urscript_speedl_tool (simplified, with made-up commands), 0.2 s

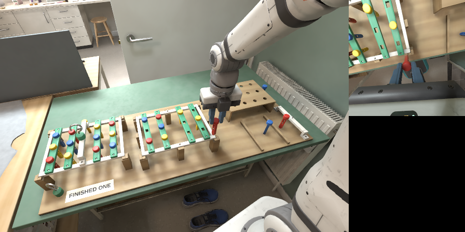R 124 436 418, 1 100 0, 99 -1 13, 21. Base. Camera 632, -2 70 71, 100 3 0

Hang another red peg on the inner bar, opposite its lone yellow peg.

speedl(in_tool([0.096, -0.232, 0.001, 0.00, 0.01, 0.47]), a=5)
rq_move(217)
set_base([0.000, 0.000, 0.00])
